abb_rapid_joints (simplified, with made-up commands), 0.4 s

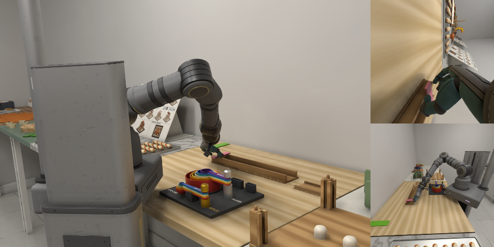R joints 103 66 59 119 -64 1 -72, 439 -250 33, 48 -44 -76, 68 74 -1, 20, tips 14 17 90, 14 62 91, 5 36 62. Torso joints 596. Base. Camera -990 -391 444, 97 17 -19, 16 -98 -6
MoveAbsJ [103.3,66.3,59.5,119.2,-63.9,0.7,-72.5], v10, fine, tool0;
g_MoveTo 19.7;
Set_thumb [14.1,16.9,90.4];
Set_index [13.9,62.0,91.2];
Set_middle [5.1,36.4,62.0];
Set_torso [596.4];
Set_base [0.0,0.0,0.0];

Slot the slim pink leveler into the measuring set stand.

MoveAbsJ [105.8,72.6,63.0,117.5,-66.0,6.4,-76.1], v80, fine, tool0;
Set_thumb [14.0,17.0,90.3];
Set_index [13.2,61.6,90.9];
Set_middle [5.1,37.0,61.4];
